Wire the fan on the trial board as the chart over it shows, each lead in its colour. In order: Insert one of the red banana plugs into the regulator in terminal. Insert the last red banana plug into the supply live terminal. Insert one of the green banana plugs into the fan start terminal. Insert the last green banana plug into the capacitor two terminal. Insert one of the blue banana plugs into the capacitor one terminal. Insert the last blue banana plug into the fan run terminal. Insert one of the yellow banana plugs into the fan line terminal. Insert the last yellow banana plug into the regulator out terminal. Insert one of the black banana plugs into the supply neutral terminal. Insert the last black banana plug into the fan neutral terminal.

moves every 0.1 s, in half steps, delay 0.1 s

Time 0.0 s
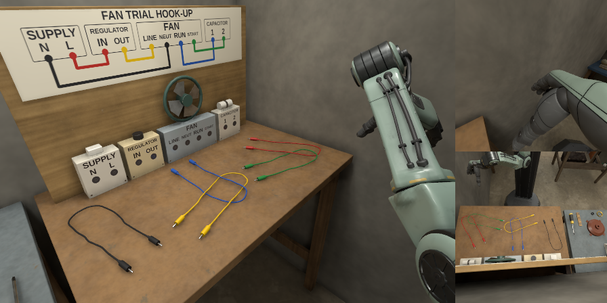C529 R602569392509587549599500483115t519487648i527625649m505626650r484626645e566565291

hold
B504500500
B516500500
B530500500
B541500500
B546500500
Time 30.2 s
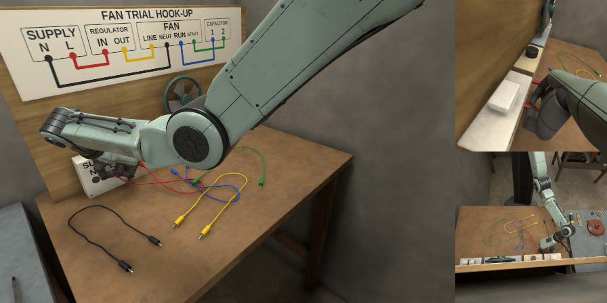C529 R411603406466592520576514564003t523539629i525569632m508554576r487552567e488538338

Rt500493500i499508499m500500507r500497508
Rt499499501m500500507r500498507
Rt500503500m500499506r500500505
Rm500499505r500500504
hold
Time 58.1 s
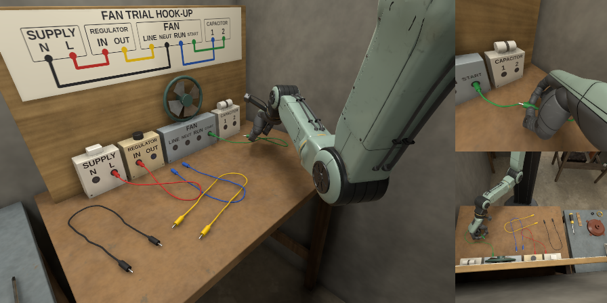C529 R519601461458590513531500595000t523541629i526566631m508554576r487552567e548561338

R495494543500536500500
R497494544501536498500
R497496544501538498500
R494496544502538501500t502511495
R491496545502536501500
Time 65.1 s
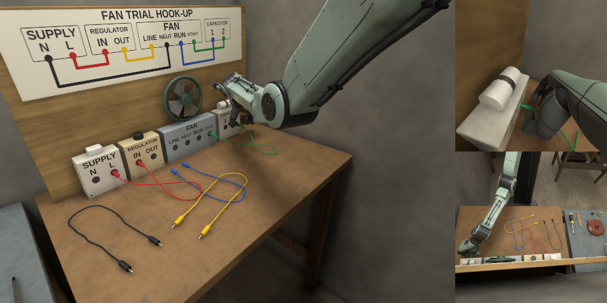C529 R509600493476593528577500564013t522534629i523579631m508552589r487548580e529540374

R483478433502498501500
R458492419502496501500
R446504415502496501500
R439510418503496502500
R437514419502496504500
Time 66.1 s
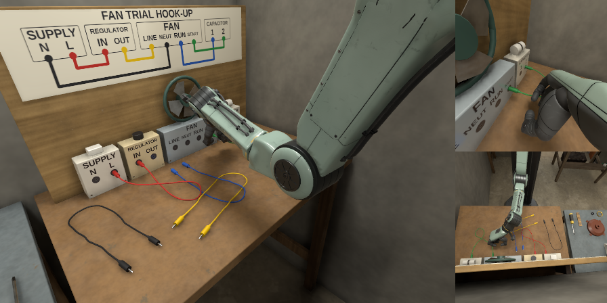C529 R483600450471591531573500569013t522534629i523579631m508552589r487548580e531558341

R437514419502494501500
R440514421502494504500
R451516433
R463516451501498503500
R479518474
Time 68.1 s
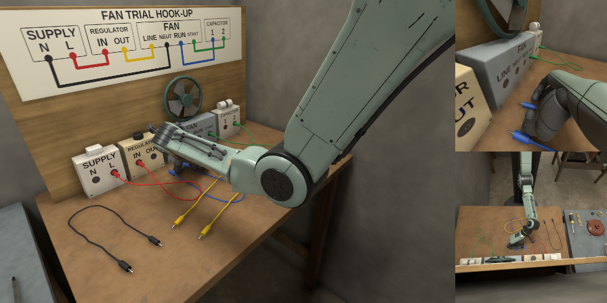C529 R459615435468589532572501570012t522535628i523579630m508552589r487548580e523558336

Rt500503500i500495500
Rt500503501
Rt500503501i501496501
R500504500i501496501
Rt500502500i501495500
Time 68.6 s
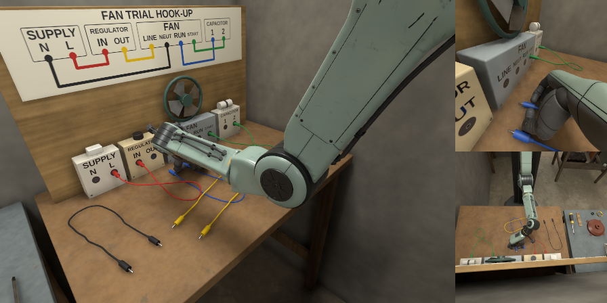C529 R459615434468589532572500570006t523538628i524574631m508552589r487548580e523558336

Rt499502500i500495500
Rt499502500i500495500
Rt499503500i500495500
Rt500499500i500499499
Rt500502499i501497498m500500499r500500499
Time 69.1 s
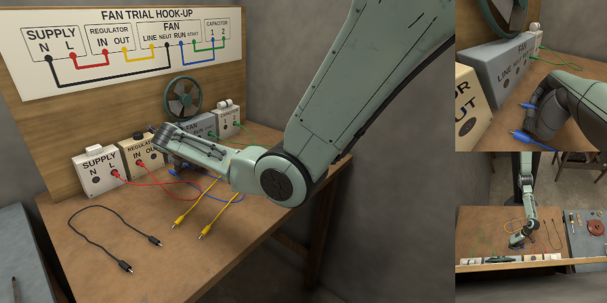C529 R459615435468589533572500570001t523540629i524567631m508552589r487548580e523557336

Rt500506497i501494496m500500496r500500496
Rt500509497i501492496
Ri501493496m500500496r500500496
Rt501509497i502492496m500500496r500500497
Rm500500496r500500497
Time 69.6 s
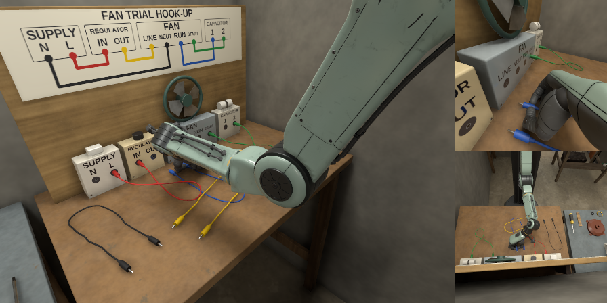C529 R459616435468589532572500570000t523541628i525566630m508553585r487548575e523557336

Rm500500496r500500497
Rm500500496r500501497
hold
R502500501m500500497r500501497
R502492501
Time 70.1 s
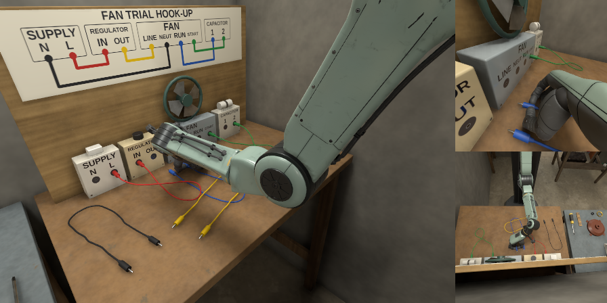C529 R459616434468589532572500570000t523541628i526566630m508553579r487549571e523558336

R500476500t500508497i500493497m500501498r500501498
R500456500t500505498i500496498m500501498r500501498
R517448511t500504499i500496499r500502499
R543448534500504500500t501504498
R562458551500506500500
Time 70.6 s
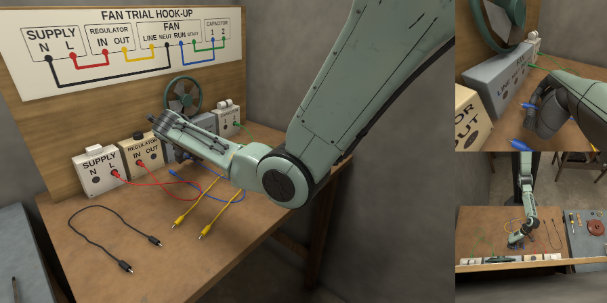C529 R462606436468589533572500569000t522541628i525567631m508554576r487551568e524558336

R573472559500508500500
R578482563501508498500
R578488563501508498500
R578488563500508500500
R578490563500508500500i501495497
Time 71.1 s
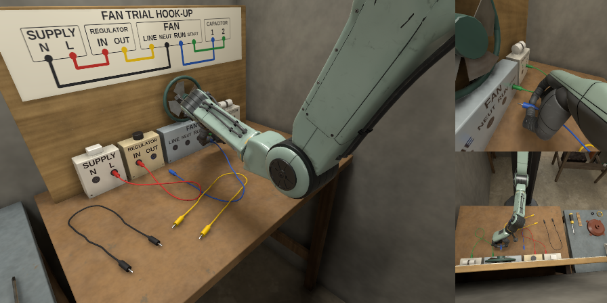C529 R483600453471589534577500564000t523541628i525567631m508554575r487552568e528558341

R578492563501508498500
R577492564501508498500t500505498
R570494564500508500500t501506498i501494497
R554498563500508500500t501507497i501493496
R530504552t501508497i501492496
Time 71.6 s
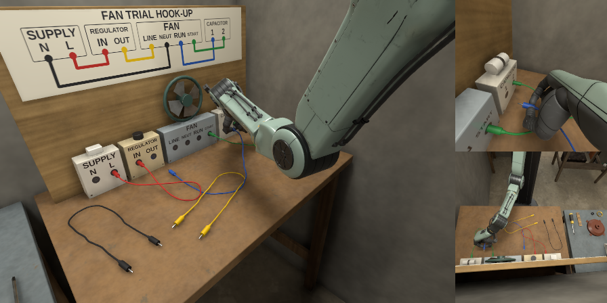C529 R503598471473589536581501559000t523541628i525567631m508554575r487552568e532555351

R501508534501502498500t501509496i502491495
R489508517
R491504506t501510496
Rt501507497i501493497r500500499
R500500500t500505498i500496498
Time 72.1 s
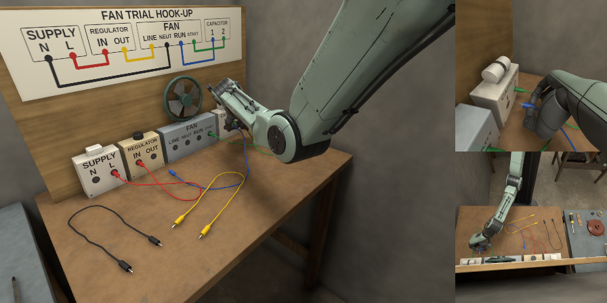C529 R504599478474590536582500557000t523541628i526566631m508554575r487552568e531551358

hold
Ri500495498
hold
hold
R494500506
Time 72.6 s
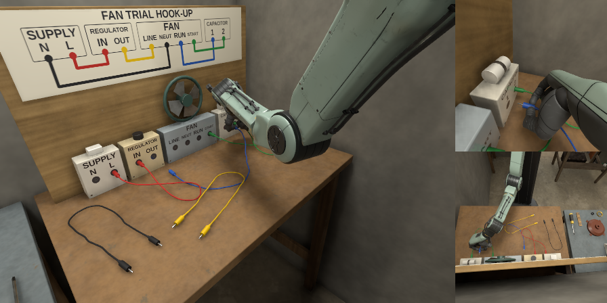C529 R504599478474589537582500557000t523541628i525567631m508554575r487552567e531551358

R484504516500498500500
R482510517
R489516509
R496514502
R499508502
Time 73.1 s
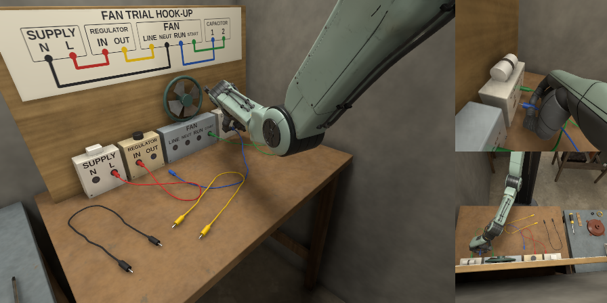C529 R501602481474590536581500558000t523541629i525567631m508554575r487552567e529549361

R498504503
R498502503
R496500502
R495498504
R496498507
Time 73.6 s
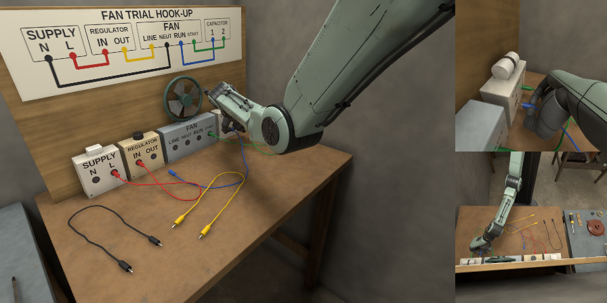C529 R500603482474589536581500558000t523541629i525567631m508554575r487552567e528548362

R496500507
R497500505
hold
hold
R497500501
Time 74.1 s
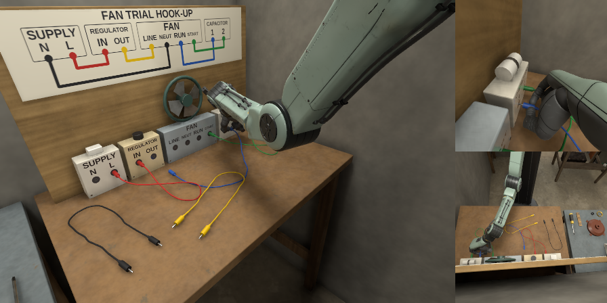C529 R499603483474589536581500558000t522541628i525567631m508554575r487552567e527547363

R496502502502498501500t502508497i502492496m500500502r500500502
R493502507505498503500t502513494i502488492
R491502510t503517492i504484490m500500501r500500501
R488500514500498500500t503519490i504482488
R488500514497496498500t504522488i505479486m500500499
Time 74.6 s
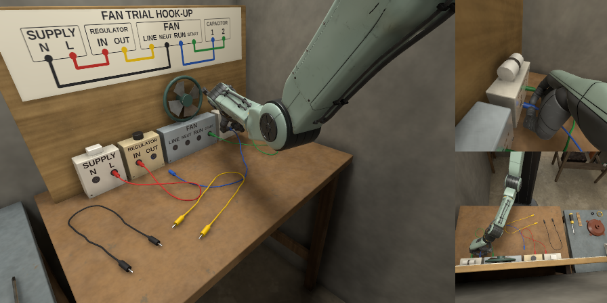C529 R498603484473588538581500559000t522542628i525566631m508554577r487552569e527547363

R490496515497496498500t504524486i505477484r500500499
R490496515497494498500t505527484i506475482
R490496515497492498500t506528482i506474480
R490498515498494499500t507528483
hold
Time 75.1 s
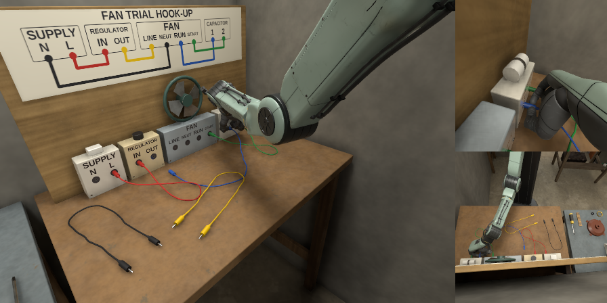C529 R497603486473590533578500563000t521542628i525566631m508554576r487552568e527545366

Rt505527483
hold
hold
R498498503
R503498499t504521488i505479486
R504500498t501508496i501492496
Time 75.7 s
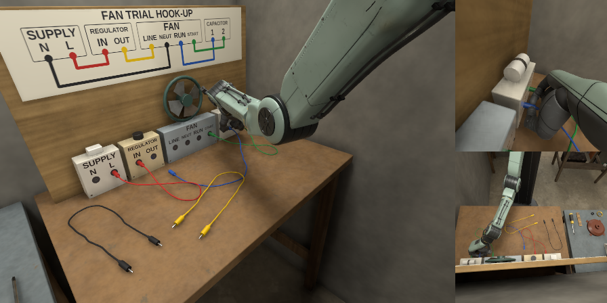C529 R497603486472590533577500563000t521543628i525566631m508554576r487551568e527545366

Rt500499500i500500499
Ri500501500
Rt500499500i500501500
Rt500499499i500501500
Rt500497499i500503500
Rt500493500i499509499m500499504r500499503
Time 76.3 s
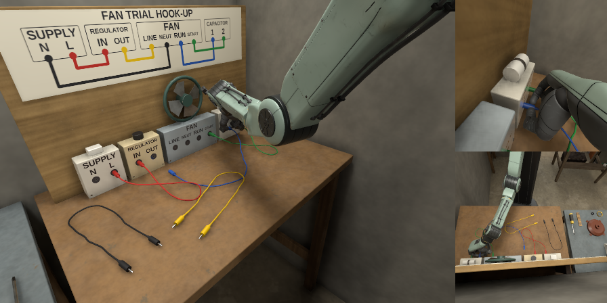C529 R498603486473590533577500563002t521540629i524568631m508554576r487551568e527545366

Rt500490501i498512499m500499508r500497507
Rt501494500i499508499m500498509r500497508
Rt501499500m499500507r500498507
Rt501503500i500502501m499500505r500500505
Rm500501504r500500504
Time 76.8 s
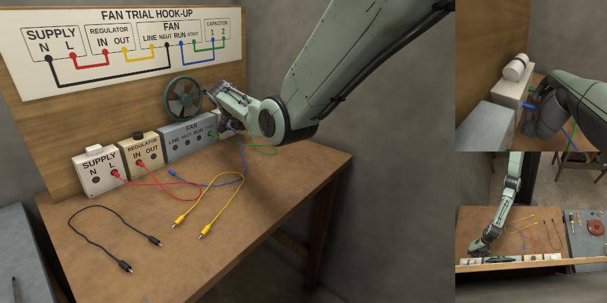C529 R498603485473590533577500563014t522532629i523578630m508552586r487548577e527546366

hold
R500498500i499502501
R505492496
R508484488
R510472471
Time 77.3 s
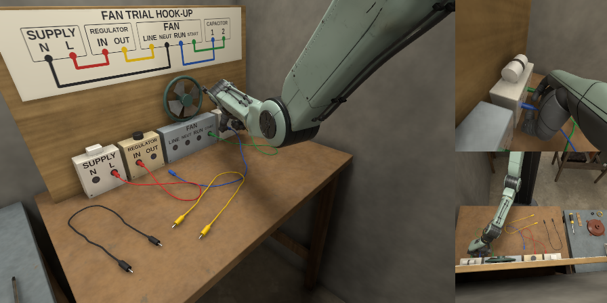C529 R499602485473590533578500563013t522534629i523580631m508553589r487548580e527546365

R505464450500498500500i500499500
R482476427
R456492415
R442504410500498500500
R438510413
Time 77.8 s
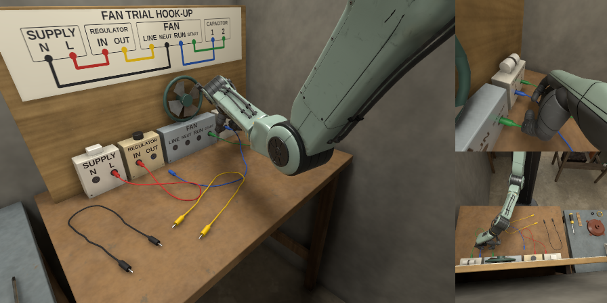C529 R494596467472590533577500564012t522534629i523579631m508553589r487548580e530554352

R437512414
R436512416502498501500
R436514416
R435514415499498502500
R434514415499498502500
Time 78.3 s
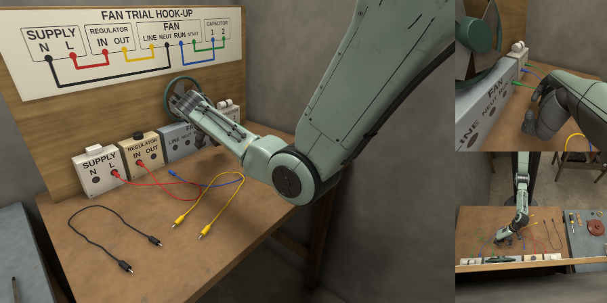C529 R477599443472589534576499565012t522534629i523579631m508553589r487548580e529559338

R436514416
R438512417499498502500
R441514416
R449516429499498502500
R461518447
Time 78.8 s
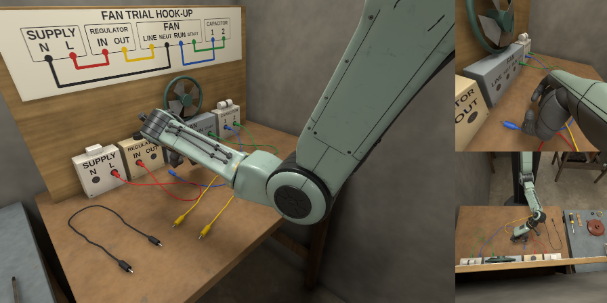C529 R460603420470589534575500566012t522534629i523579631m508553589r487548580e527560329

R479518471500498500500
R492516490
R498510499
hold
R500500500
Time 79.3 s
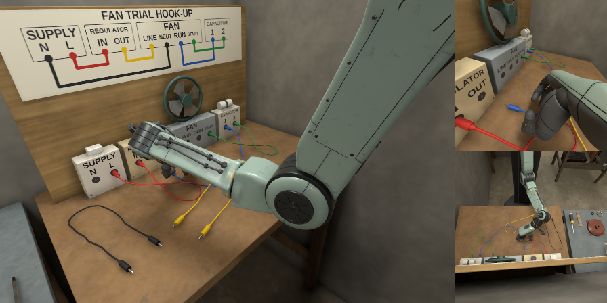C529 R456606415470589534575500566012t522534629i523579631m508553589r487548580e526560327

hold
R499502502
R488512514500502500500
R477522528500504500500
R470524533500504500500
R472520531500504500500
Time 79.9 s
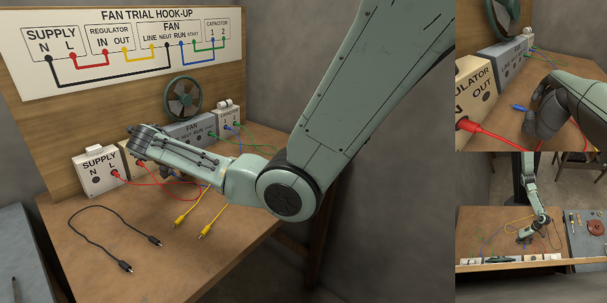C529 R452610419471589535576500565012t522534629i523579631m508553589r487548580e522559329

R484520520500504500500
R496522507
R500520500
R500512500
R500506500
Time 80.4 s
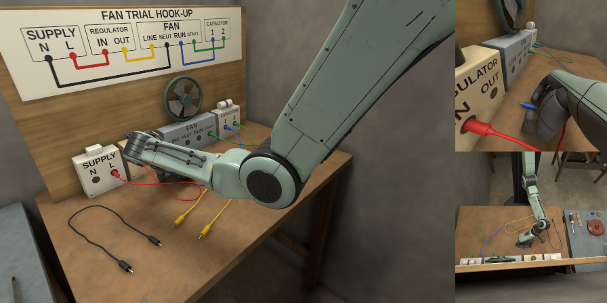C529 R449615423471589536577500563012t522534629i523579631m508553589r487548580e516556334

hold
Rt500501500i500498500
Rt500504500i501495500
hold
Ri501495500
Ri500495500
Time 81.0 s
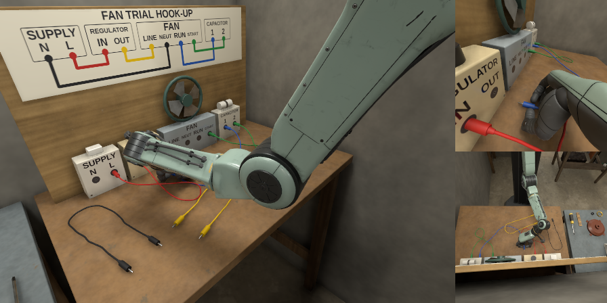C529 R449615422471589535577500563007t523537628i524574631m508553589r487548580e516556334

Rt499502500i500495500
Ri500495500
Rt499503500i500495500
Rt499503500i500495500
Rt499499500i500500499
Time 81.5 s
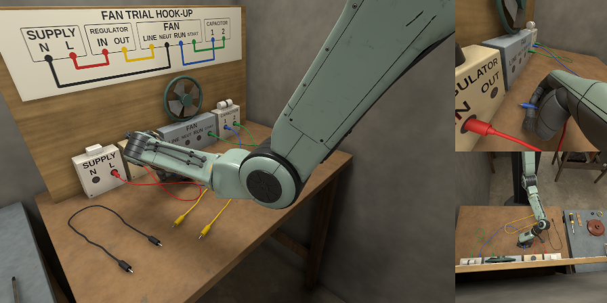C529 R449615423471589535577500563002t523539628i524568631m508553589r487548580e516556334

Rt500503499i501497498m500500499r500500499
Rt500506497i501494496m500499496r500500496
Rt501509497i502492496
Rm500500496r500500496
Rt500509497i501492497m500500496r500500497
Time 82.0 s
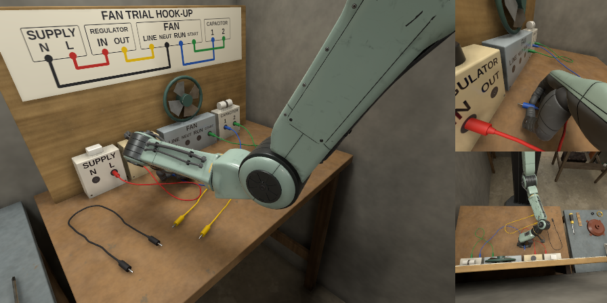C529 R449616422471589535577500563000t523540628i525566630m508552586r487548576e516556334

Ri501492496m500500496r500500497
Rt500509496i501491496m500500496r500500497
Rm500500496r500501497
R503496499
R503486499m500500497r500501497
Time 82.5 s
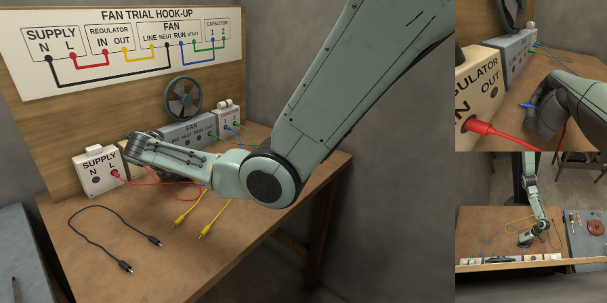C529 R449615422471589535577500563000t523541628i525566630m508552580r487549571e516556334

R506468506t500508497i501493497m500501497r500501497
R514456512t501505498i501496498
R536454532500502500500t500504498m500501498r500502498
R562462551500506500500i501497498m500501499
R574472562500506500500
